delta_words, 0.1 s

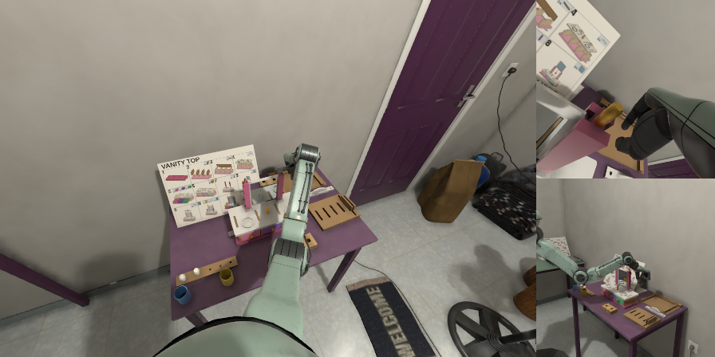R 110 640 703, 10 99 12, -23 -9 97, 7, tips 19 38 148, 21 75 150, 7 52 90, -14 48 80. Base. Head -23 43. Camera 805, 0 69 72, 100 0 0

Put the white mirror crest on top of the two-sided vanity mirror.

R right 30 down 18 away 5 tipaway 2 tipright 4 open 1t500500500i500500500m500500500r500500501 B500500500 E500500
